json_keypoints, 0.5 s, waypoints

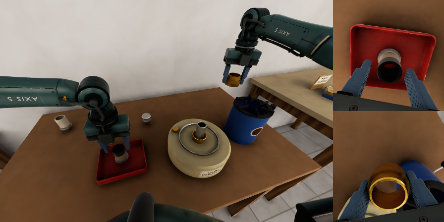R 563 -366 204, 0 0 -100, -30 -95 0, 57. L 384 112 84, 1 0 -100, 4 -100 0, 55. Base. Head -9 39. Camera 114 -13 440, 77 -12 -63, -15 -99 0
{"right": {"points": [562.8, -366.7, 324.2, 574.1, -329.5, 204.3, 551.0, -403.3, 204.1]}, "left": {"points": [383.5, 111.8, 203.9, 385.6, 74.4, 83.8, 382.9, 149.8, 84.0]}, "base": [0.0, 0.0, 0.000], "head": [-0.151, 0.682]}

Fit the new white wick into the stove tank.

{"right": {"points": [562.7, -366.6, 325.0, 572.6, -334.1, 205.0, 552.4, -398.4, 204.9]}, "left": {"points": [438.6, 188.0, 225.1, 446.2, 145.6, 105.0, 432.7, 231.0, 105.1]}, "base": [-0.1, 0.1, 0.000]}
